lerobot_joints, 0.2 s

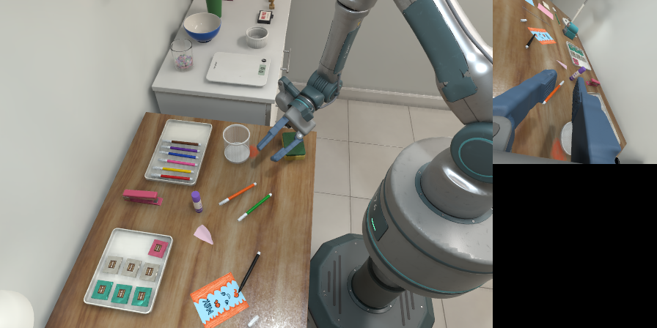R joints 42 50 124 84 71 -21, 486 -97 152, 59 74 -34, 79 -43 43, 32. Torso joints 199. Camera 437 478 867, 10 -58 -81, -99 -16 0
{"j1.pos": 42.0, "j2.pos": 50.1, "j3.pos": 123.9, "j4.pos": 84.4, "j5.pos": 70.8, "j6.pos": -20.9, "grip.pos": 35, "t1.pos": 199.1}

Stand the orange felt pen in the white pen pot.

{"j1.pos": 37.3, "j2.pos": 58.0, "j3.pos": 124.1, "j4.pos": 98.8, "j5.pos": 72.8, "j6.pos": -18.2, "grip.pos": 35, "t1.pos": 199.1}
